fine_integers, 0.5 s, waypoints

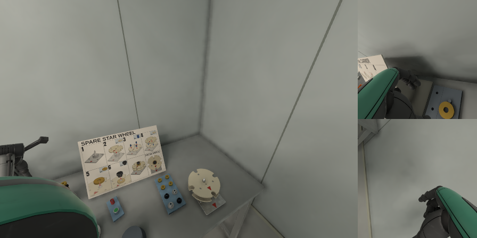R 212 -567 1133, 17 -33 -93, 98 15 13, 64, tips 15 -7 124, 15 101 125, 6 44 74, -10 41 66, -21 39 60. L 88 846 1025, -1 8 -100, 19 -98 -8, 62, tips 15 -9 125, 24 -85 126, 6 -86 125, -10 -40 66, -22 -39 59. Base. Head 28 25. Camera 87 43 1489, 80 42 -43, 47 -88 -1
21201,-56667,113319,18309,20886,-1937,6443,1544,-709,12444,1476,10089,12522,616,4378,7411,-975,4056,6568,-2116,3888,5964,8787,84550,102477,-30455,-2900,-3,6171,1531,-852,12459,2380,-8477,12562,600,-8570,12530,-994,-3992,6605,-2157,-3889,5926,0,0,0,4875,4357

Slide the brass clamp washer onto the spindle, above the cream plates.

21174,-56680,113349,18309,20881,-1940,6444,1537,-789,12422,1478,10125,12499,617,4380,7421,-978,4057,6488,-2091,3881,5968,9349,85396,89933,-30914,-4375,-71,5784,1533,-1014,12460,2379,-8336,12563,596,-8285,12533,-988,-3973,6629,-2148,-3891,5993,-4,6,0,4872,4357
